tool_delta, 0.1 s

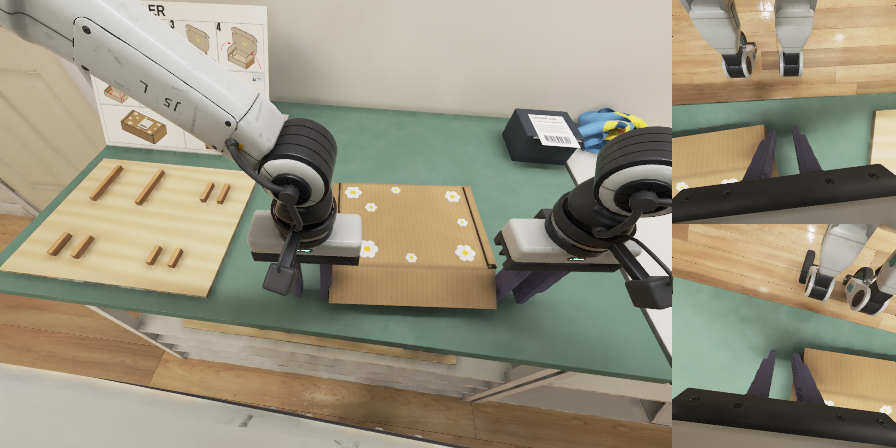R 273 429 191, 2 100 1, -100 2 3, 29. L -39 430 201, -2 100 1, -100 -2 4, 30. Base. Head 9 53. Camera 1234, 0 79 61, 100 0 0

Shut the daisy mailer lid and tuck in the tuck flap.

R500500505501501500501 L500500503499500500501 B500500500
